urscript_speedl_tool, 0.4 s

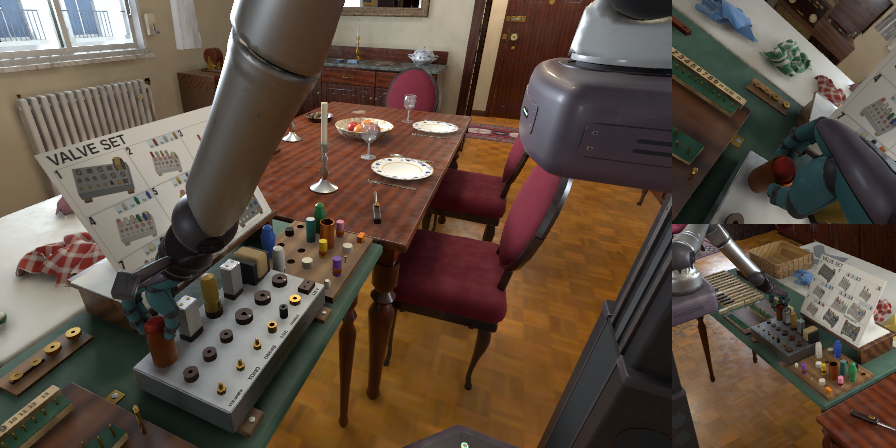R -265 426 427, -1 100 -1, -92 -1 40, 29, tips 15 25 124, 24 69 125, 6 69 124, -10 43 57, -22 42 52. Base. Camera 558, 1 49 87, 100 -2 0

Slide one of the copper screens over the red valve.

speedl(in_tool([-0.001, -0.004, 0.031, 0.00, 0.00, 0.00]), a=5)
rq_move(218)
set_thumb([0.004, 0.019, -0.011])
set_index([-0.001, -0.012, -0.005])
set_middle([-0.001, -0.012, -0.004])
set_ring([0.000, 0.000, -0.003])
set_little([0.002, 0.000, -0.003])
set_base([0.000, 0.000, 0.000])
